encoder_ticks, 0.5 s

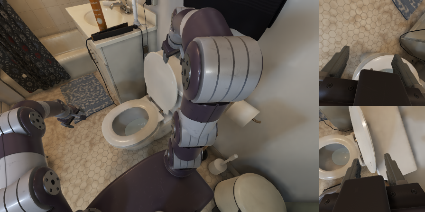R joints 33 4 -14 115 4 44 -29, 404 -403 494, 46 -25 -86, -16 -97 19, 53. L joints -6 43 23 71 0 23 38, 615 129 170, 35 -4 -93, 48 -85 22, 94. Torso joints 332. Camera 0 -43 844, 48 -34 -81, -58 -81 0
2427,2098,1884,3353,2090,2552,1722,53,1978,2533,2309,2853,2047,2307,2479,94,332

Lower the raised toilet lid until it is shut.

2427,2100,1878,3340,2089,2569,1723,53,1978,2525,2303,2860,2047,2314,2479,94,291
